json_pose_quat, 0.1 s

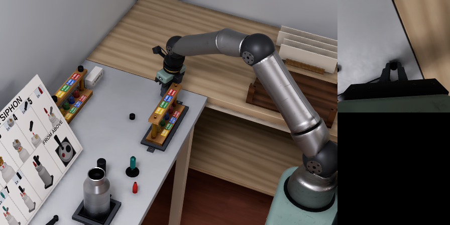R 631 -226 18, 13 -5 -99, -34 -94 0, 19. Camera 126 1301 1354, 23 -71 -67, -93 -37 8
{"arm": {"position": [0.631, -0.226, 0.018], "rotation": [0.012, 0.983, -0.171, 0.067], "gripper": 0.019}}

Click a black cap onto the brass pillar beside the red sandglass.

{"arm": {"position": [0.631, -0.226, 0.023], "rotation": [0.012, 0.983, -0.172, 0.067], "gripper": 0.000}}
